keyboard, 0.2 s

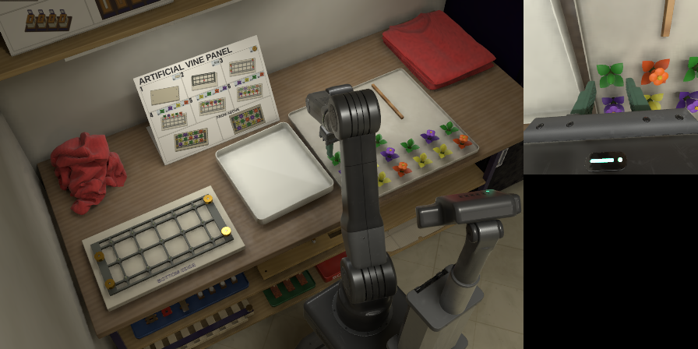R 163 1449 1211, 0 100 0, 89 0 45, 45. Base. Camera 1520, -4 79 61, 100 5 0

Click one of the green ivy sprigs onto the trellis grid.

> f15 w1
